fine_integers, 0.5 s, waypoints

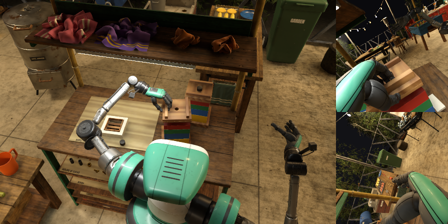R 524 -293 397, 63 77 10, 75 -56 -36, 96, tips 15 -12 123, 21 106 124, 4 106 125, -13 107 122, -28 104 102. L 476 262 269, -3 -46 -89, -33 84 -42, 25, tips 15 -26 124, 20 -67 125, 5 -65 125, -12 -63 122, -27 -65 109. Base. Camera -356 -197 1264, 60 32 -73, 47 -89 0
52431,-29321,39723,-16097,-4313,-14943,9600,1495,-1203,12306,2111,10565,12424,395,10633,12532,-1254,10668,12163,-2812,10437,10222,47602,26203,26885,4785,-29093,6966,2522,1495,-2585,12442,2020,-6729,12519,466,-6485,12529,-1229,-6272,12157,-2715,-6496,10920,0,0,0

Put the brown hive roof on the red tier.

52401,-29322,39735,-16093,-4314,-14946,9600,1492,-1200,12307,2112,10562,12425,393,10631,12533,-1256,10666,12164,-2813,10435,10223,47316,25989,24980,5450,-29032,6527,996,1329,-5332,11523,2053,-5245,12028,490,-5892,12309,-1171,-5695,11968,-2619,-6386,10883,4,-10,-3
